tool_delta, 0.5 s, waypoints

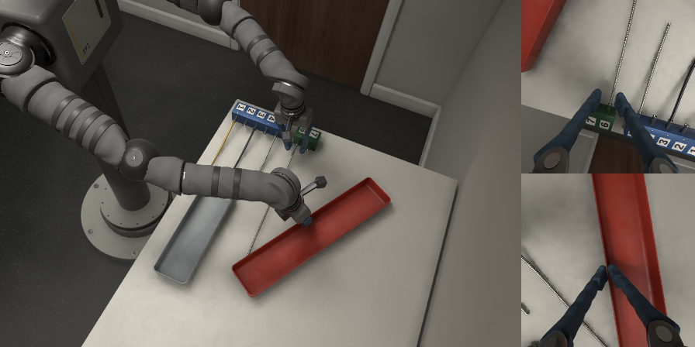R 160 1147 549, 35 93 13, 57 -10 -81, 2. L 141 1108 775, 15 99 -6, -92 16 36, 28. Camera 1998, 3 85 52, 100 -3 0

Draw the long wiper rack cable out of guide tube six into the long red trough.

R497482494509503475498 L500500500
